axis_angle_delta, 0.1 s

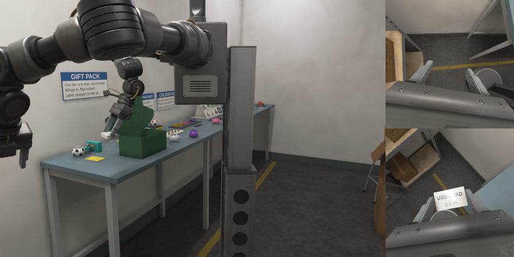R 410 1 219, 44 32 -84, 58 -82 0, 74. L 549 462 226, 38 -37 -85, -70 -71 0, 80. Base. Camera 77 1143 457, -1 -98 -20, -100 1 0

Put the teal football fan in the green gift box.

right position: 0.0 0.0 0.0; rotation: 0.46 0.50 0.73 0.1; gripper: 7.1
left position: 0.0 0.0 0.0; rotation: 0.43 -0.64 0.63 0.1
base: 0.9 -0.1 -7.1
